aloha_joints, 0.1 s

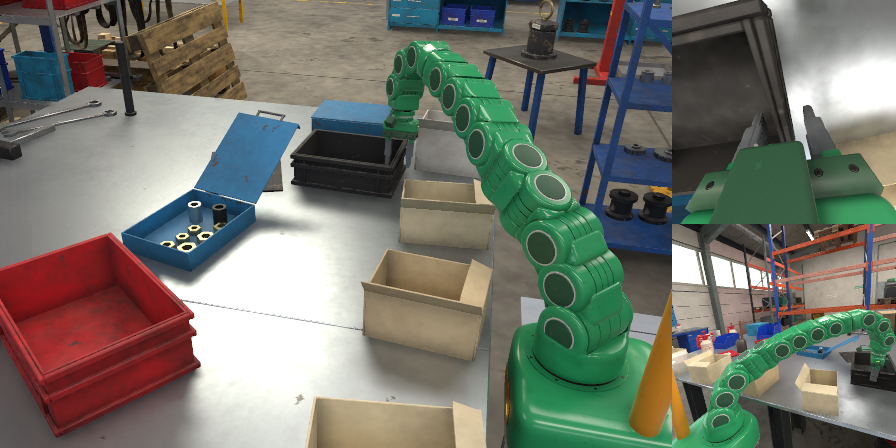R joints 42 21 9 5 -3 34 34, 508 -625 973, 1 13 -99, -100 5 0, 50. Camera 302 1016 1688, 20 -85 -49, -97 -24 1
[0.737, 0.367, 0.158, 0.081, -0.059, 0.601, 0.597, 0.53]

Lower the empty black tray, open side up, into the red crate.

[0.735, 0.367, 0.160, 0.087, -0.061, 0.591, 0.596, 0.53]
